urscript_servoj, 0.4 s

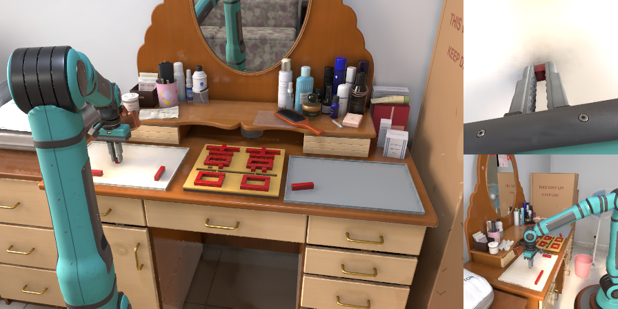R joints -15 1 117 0 62 18, 606 147 28, 0 0 -100, 5 100 0, 13. Camera -554 -416 696, 87 12 -48, 13 -99 -2
servoj([-0.2652, 0.0163, 2.0382, -0.0048, 1.0830, 0.3196])
rq_move(225)

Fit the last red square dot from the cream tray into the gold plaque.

servoj([-0.2225, -0.0195, 2.0051, -0.0044, 1.1517, 0.2763])
rq_move(255)
